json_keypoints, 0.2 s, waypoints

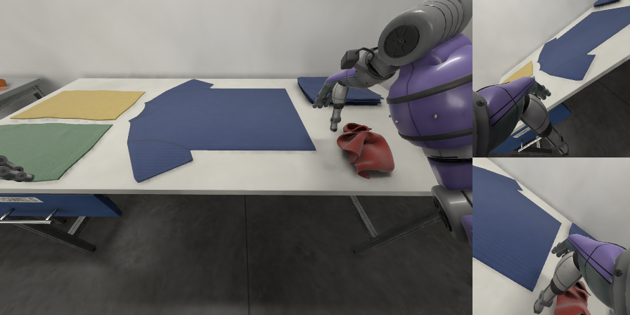R 595 -247 928, 0 0 -100, 100 0 0, 96, tips 15 -12 123, 21 106 124, 4 106 125, -13 107 122. L 324 392 927, 0 0 -100, -100 0 0, 96, tips 15 12 123, 21 -106 124, 4 -106 125, -13 -107 122. Base. Head 0 46. Camera 205 0 1159, 70 0 -72, 0 -100 0
{"right": {"points": [595.2, -247.7, 1047.9, 537.1, -247.1, 928.0, 653.1, -247.5, 927.9], "thumb": [15.1, -12.1, 123.1], "index": [21.1, 105.7, 124.2], "middle": [4.0, 106.4, 125.3], "ring": [-12.5, 106.8, 121.6]}, "left": {"points": [323.6, 391.9, 1047.4, 265.6, 391.9, 927.3, 381.6, 391.7, 927.4], "thumb": [15.0, 12.0, 123.1], "index": [21.1, -105.7, 124.2], "middle": [4.0, -106.2, 125.3], "ring": [-12.6, -106.9, 121.5]}, "base": [0.0, 0.0, 0.000], "head": [-0.001, 0.800]}

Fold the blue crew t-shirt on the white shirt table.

{"right": {"points": [598.7, -246.3, 1033.8, 544.0, -246.5, 914.2, 651.6, -246.8, 913.4], "thumb": [15.1, -2.6, 124.2], "index": [21.0, 95.6, 125.4], "middle": [4.0, 95.9, 125.3], "ring": [-12.5, 96.2, 121.6]}, "left": {"points": [352.6, 372.4, 1040.8, 298.6, 372.3, 920.8, 406.6, 372.3, 920.8], "thumb": [15.0, 2.7, 124.2], "index": [21.1, -98.1, 125.4], "middle": [4.0, -95.8, 125.3], "ring": [-12.5, -96.4, 121.6]}, "base": [-0.1, -0.3, 0.000], "head": [-0.004, 0.800]}
